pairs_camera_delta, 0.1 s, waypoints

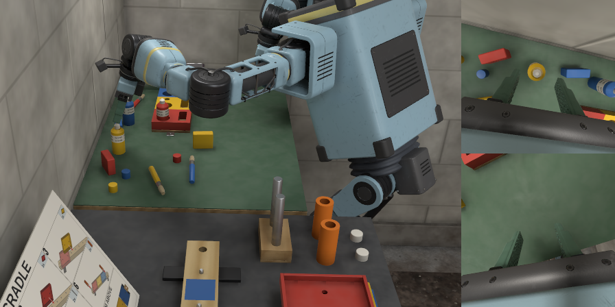R 77 -241 1916, -29 81 51, 15 -49 86, 54. L -316 -115 1703, -34 82 47, 0 -50 87, 60. Base. Camera 898, 3 -86 -50

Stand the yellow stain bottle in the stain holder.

R: position x=+0 y=+0 z=+0 | L: position x=-2 y=+19 z=+10 rotation rx=+0.3 ry=+0.0 rz=+0.2 | base forward=+0 left=-1 turn_left=+0.0
